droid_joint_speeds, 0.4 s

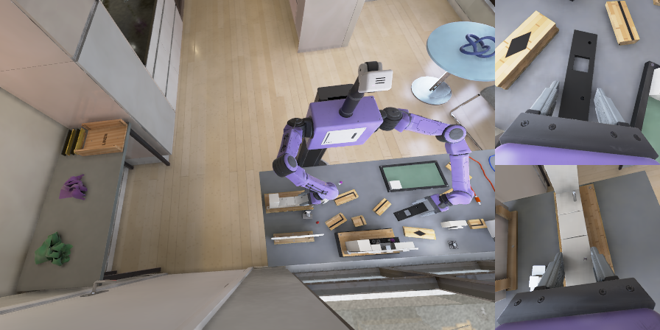R joints 117 25 42 117 62 101 139, 403 -230 80, 0 -59 -81, -100 0 0, 49. L joints 97 70 48 69 129 72 -125, 505 458 19, 15 -57 -81, -97 -25 0, 67. Torso joints 795. Base. Camera 675 -461 1347, -39 -6 -92, 7 99 -9

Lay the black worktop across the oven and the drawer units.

[0.03, 0.00, 0.02, 0.01, 0.02, 0.03, -0.02, 0.36, 0.05, 0.03, 0.00, 0.02, -0.04, 0.04, 0.02, 0.55, 0.000, 0.000, 0.000, 0.000]
